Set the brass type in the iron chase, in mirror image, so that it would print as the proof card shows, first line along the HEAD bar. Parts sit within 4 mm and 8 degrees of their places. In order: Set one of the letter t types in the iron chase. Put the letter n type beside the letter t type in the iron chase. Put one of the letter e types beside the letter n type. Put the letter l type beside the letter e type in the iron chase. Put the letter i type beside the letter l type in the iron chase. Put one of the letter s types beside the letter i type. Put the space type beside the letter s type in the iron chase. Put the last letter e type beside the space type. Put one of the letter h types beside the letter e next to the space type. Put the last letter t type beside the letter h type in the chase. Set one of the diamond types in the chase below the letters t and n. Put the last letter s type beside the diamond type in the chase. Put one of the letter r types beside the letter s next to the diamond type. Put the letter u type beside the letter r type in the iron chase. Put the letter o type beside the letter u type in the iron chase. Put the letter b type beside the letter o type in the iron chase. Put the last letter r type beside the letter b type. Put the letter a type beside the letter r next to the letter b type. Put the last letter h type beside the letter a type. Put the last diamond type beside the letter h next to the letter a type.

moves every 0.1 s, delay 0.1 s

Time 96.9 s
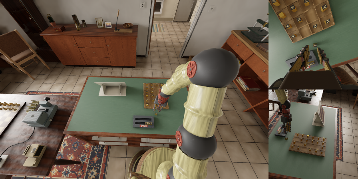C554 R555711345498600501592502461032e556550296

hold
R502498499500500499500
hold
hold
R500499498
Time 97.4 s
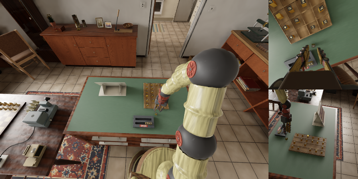C554 R557711345500600500592500460033e556550296

R500502498
R501504498
R501507499
R501510499
R500512498
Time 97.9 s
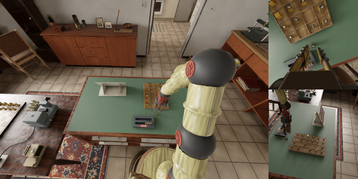C554 R556714345500600500592500460033e556552299

R500511498
R501510498
R501508499
R501505498
R501502499
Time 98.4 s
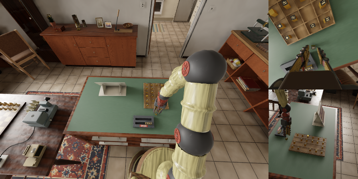C554 R556720345500600500592500460032e556555303

hold
hold
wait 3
R500503498
R500508498
R500510498500500501500
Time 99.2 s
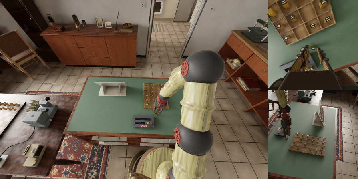C554 R556722345500600500592500460033e556557305

R501510499
R501509498
R501507498
hold
R500500499
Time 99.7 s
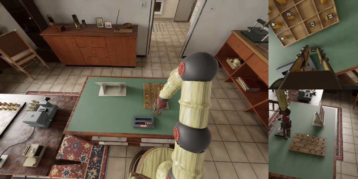C554 R556728344500600500592500460033e556560308

R500499499500500500482
hold
R501498499
hold
hold
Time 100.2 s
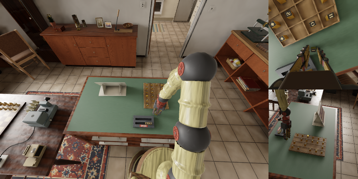C554 R556728344500600500592500460024e556560308

hold
hold
R501498499500500500494
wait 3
R500499499
hold
hold
R501491499
R501482499
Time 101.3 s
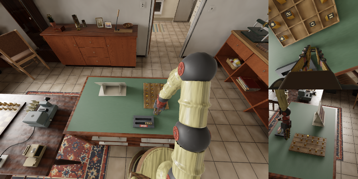C554 R556728344500600499592500460019e556560307

R500473498501502500500
R497470496501505500500
R487475489500514501500
R476484481501526503500
R467494473502536503500
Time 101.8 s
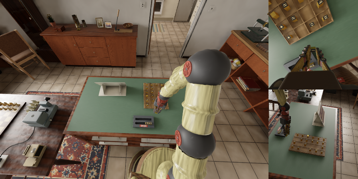C554 R552715342499600501584501446019e553550296

R463498469503541503500
R467500471503538503500
R473500476503531503500
R476500480503528502500
R479500482502525501500
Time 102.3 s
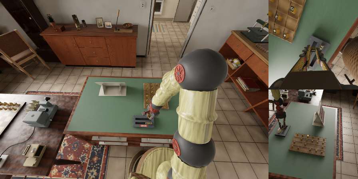C554 R536715328498600508533509406019e543547290

R482500485502520501500
R484501486502518501500
R487503488502516500500
R492507490501510500500
R496509492501506500500
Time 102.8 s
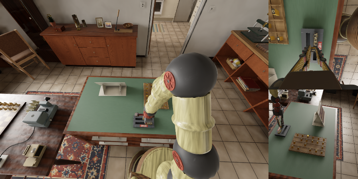C554 R527716322500599512501512401019e537548284

R500507496
hold
hold
hold
R500499498
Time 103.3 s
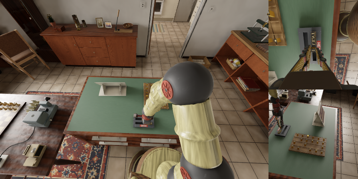C554 R526719321500599512497512401019e536550284

hold
hold
hold
hold
R501499498
R502499498
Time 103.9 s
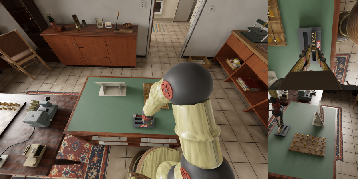C554 R526719321500599512497512401019e536551284

hold
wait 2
R500499498
R501501498
R501504499
R501505499
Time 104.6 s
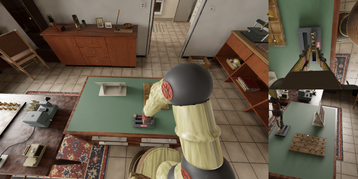C554 R527720320500599512497512401019e536552284

R501504499
R501503498
R501504498
R501503499
R501502499
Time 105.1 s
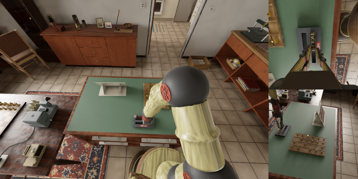C554 R527723320500599512497512401019e536555284

R501501498499500500500
R502500497497500500500
R501499499496500500500
R501500500496500500500
R502502499496500500500
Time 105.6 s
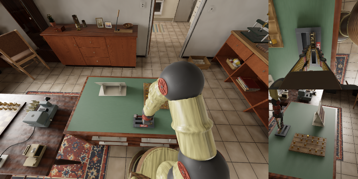C554 R527724321500600508497508400019e534553293

R504502500496500500500
R504501500496500500500
R501501500496500501500
R501500499497500500500
hold
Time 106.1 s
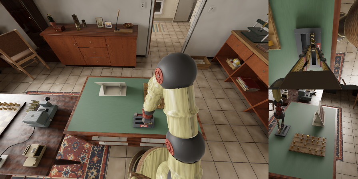C554 R528725321500600501497501400019e535554298

R500499498500500500500
hold
hold
R501498498500500500510
R501498498500500500507
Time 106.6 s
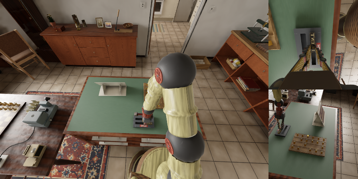C554 R527725321500600501497501400019e534554298

hold
hold
hold
hold
hold
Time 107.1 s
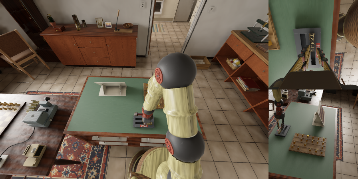C554 R528725321500600500497500400027e534554299

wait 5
R501498500
hold
hold
hold
R500491499500500500505
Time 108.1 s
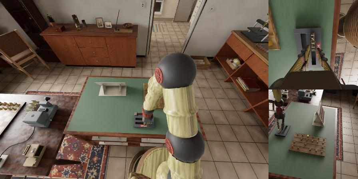C554 R528725321500600500497500400027e535554298

R501483501500498500500
R506479510500492500500
R512482523500483500500
R518489539500472500500
R523496552500464500500
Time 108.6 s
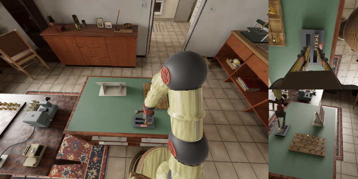C554 R531718329500600500516500401032e541550296

R526500557500460500500
R527501557500458500500
R527500556500458500500
R526499556501458500500
R525500555501459500500
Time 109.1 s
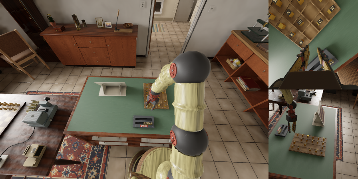C554 R544718359499600499579500439032e550560307

R524501551501462499500
R518503538502472499500
R511504523502483500500
R505503509501492500500
R502501501
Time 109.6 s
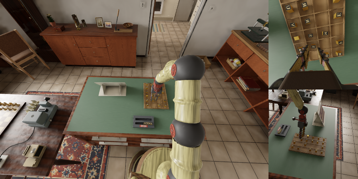C554 R553720380499600499599501487032e554569315

hold
hold
hold
hold
hold
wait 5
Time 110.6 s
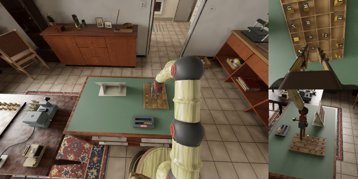C554 R553721380500600500599500487032e554569315

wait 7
R501504499
R501509499
R500511499
R500507500501501500500
R500503499
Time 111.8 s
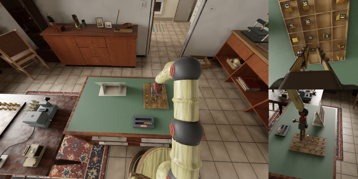C554 R553725380500600500599500487032e554572317

R501499498
hold
R501498499500500500483
hold
hold
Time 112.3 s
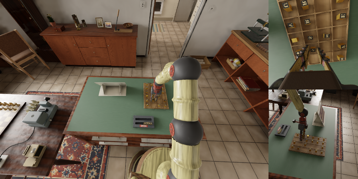C554 R553725380500600500599500487031e554572318

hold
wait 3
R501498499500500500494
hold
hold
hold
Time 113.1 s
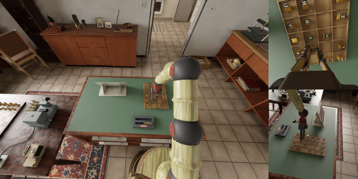C554 R553726380500600500599500487019e554572318

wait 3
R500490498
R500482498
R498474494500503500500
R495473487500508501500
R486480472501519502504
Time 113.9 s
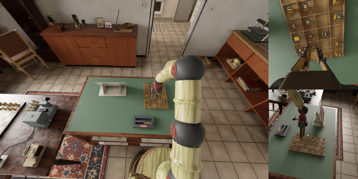C554 R552717378500600500598501481018e554565312

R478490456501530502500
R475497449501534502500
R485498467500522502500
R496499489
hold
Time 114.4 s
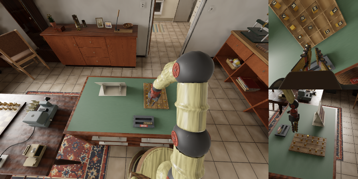C554 R543714361497600503582504443014e550556304

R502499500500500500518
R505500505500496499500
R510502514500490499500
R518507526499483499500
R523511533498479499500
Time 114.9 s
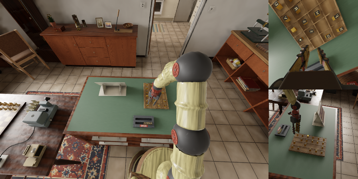C554 R548716368498600501589502455032e552560308

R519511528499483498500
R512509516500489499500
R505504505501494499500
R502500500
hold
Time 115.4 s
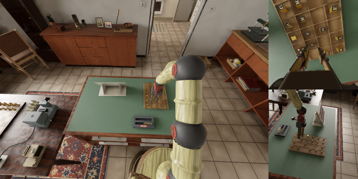C554 R553721376500600500596500473032e554567314

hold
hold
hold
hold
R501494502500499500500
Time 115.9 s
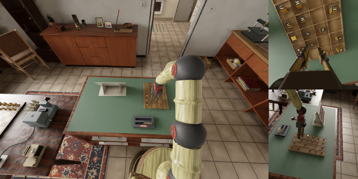C554 R553721376500600500596500473032e554567314

R502491506500498500500
R502495510500496500500
R502502510500496500500
R502503507500497500500
R501500502
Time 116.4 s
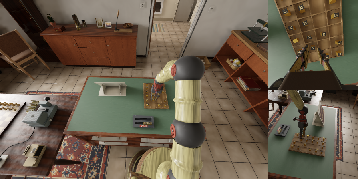C554 R554721381500600500598500478032e554569315

hold
hold
R501499499
hold
hold
